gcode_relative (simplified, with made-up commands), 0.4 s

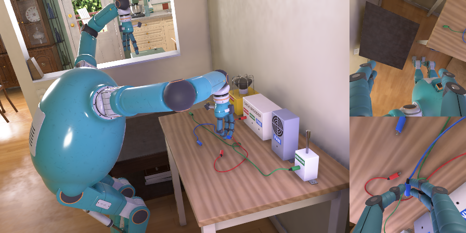R 452 -394 72, 2 -6 -100, 91 41 0, 6, tips 0 -12 145, 12 11 146, -12 11 146. L 357 256 356, 0 0 -100, 0 -100 0, 126, tips 0 75 145, 12 -74 147, -12 -74 147. Base. Camera -169 -1236 665, 39 82 -42, 86 -49 -13

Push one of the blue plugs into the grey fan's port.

T1 G91 G1 X12.2 Y-66.9 Z-5.2 A-0.1 B0.2 C22.9 S0.0
